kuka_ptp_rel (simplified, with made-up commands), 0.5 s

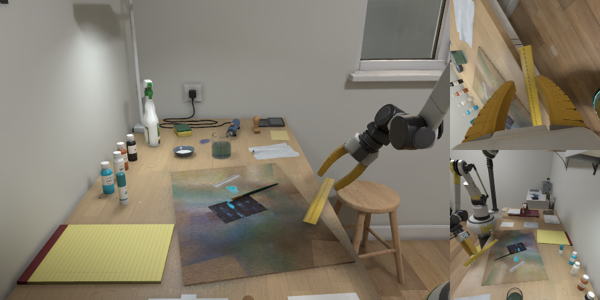R joints 41 37 153 32 73 -156, 537 -261 790, 56 20 -81, -76 -28 -59, 45. Torso joints 12. Camera 44 673 1287, 66 -65 -36, -70 -71 -1

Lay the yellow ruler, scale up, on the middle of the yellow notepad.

PTP_REL {A1 2.83, A2 8.05, A3 7.55, A4 9.45, A5 -1.49, A6 -5.11}
GRIP(44.4)
